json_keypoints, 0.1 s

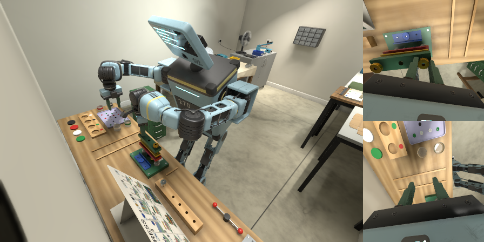R 414 -342 222, -1 -1 -100, -99 11 1, 46. L 402 -85 174, 1 0 -100, -45 -89 0, 27. Base. Camera 804 539 761, -62 -54 -58, -68 73 5
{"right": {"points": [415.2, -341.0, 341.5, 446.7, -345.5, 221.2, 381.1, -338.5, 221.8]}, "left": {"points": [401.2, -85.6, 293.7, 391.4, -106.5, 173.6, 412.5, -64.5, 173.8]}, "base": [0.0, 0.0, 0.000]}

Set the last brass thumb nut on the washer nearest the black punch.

{"right": {"points": [415.5, -341.2, 341.0, 446.9, -345.7, 220.7, 381.3, -338.7, 221.4]}, "left": {"points": [400.0, -85.9, 290.7, 383.7, -97.6, 170.6, 417.8, -74.7, 170.8]}, "base": [-0.1, 0.0, 0.000]}
